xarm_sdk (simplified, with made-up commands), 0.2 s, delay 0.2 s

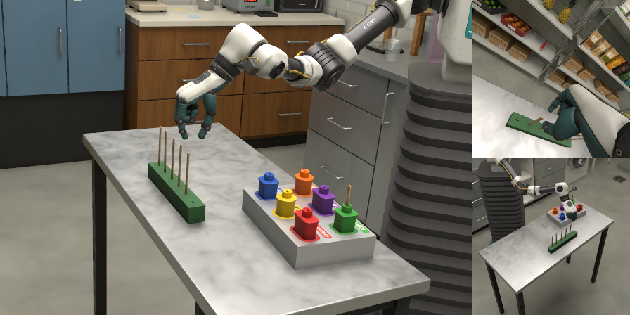R 521 -617 190, 1 -2 -100, 54 -84 2, 11, tips 14 28 124, 15 65 126, 6 44 74, -10 41 66, -22 40 59. Base. Camera 1759 -248 641, -91 -20 -36, -24 97 7
arm.set_servo_cartesian([520.9, -616.7, 189.8, 178.6, 0.0, 32.5])
arm.set_gripper_position(97)
arm.move_thumb(14.5, 28.3, 124.2)
arm.move_index(15.3, 64.6, 125.6)
arm.move_middle(6.0, 44.0, 74.5)
arm.move_ring(-9.7, 40.7, 65.8)
arm.move_little(-21.7, 39.5, 59.1)
base.move(0.0, 0.0, 0.0)

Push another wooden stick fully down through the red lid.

arm.set_servo_cartesian([520.0, -629.0, 171.7, 178.3, -0.1, 33.1])
arm.set_gripper_position(98)
arm.move_thumb(14.7, 29.0, 125.0)
arm.move_index(14.7, 64.4, 125.7)
arm.move_middle(5.9, 43.8, 74.4)
arm.move_little(-21.6, 39.5, 59.2)
base.move(0.0, -0.1, 0.0)
